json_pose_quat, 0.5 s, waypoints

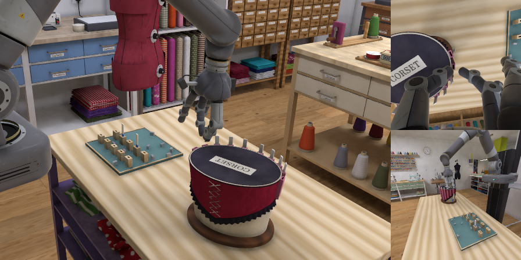R 579 -122 1006, -10 5 -99, 34 94 1, 10, tips 0 -17 175, 30 99 175, 0 16 178, -30 99 175. Base. Camera -201 -898 1520, 63 65 -42, 73 -68 4
{"arm": {"position": [0.579, -0.122, 1.006], "rotation": [0.055, -0.173, -0.983, -0.016], "gripper": 0.010, "thumb": [0.000, -0.017, 0.175], "index": [0.030, 0.099, 0.175], "middle": [0.000, 0.016, 0.178], "ring": [-0.030, 0.099, 0.175]}, "base": [0.000, 0.000, 0.000]}

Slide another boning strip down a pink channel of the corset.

{"arm": {"position": [0.581, -0.063, 1.010], "rotation": [0.043, -0.288, -0.956, -0.024], "gripper": 0.033, "thumb": [0.000, -0.029, 0.176], "index": [0.030, 0.124, 0.158], "middle": [0.000, 0.027, 0.178], "ring": [-0.030, 0.124, 0.158]}}
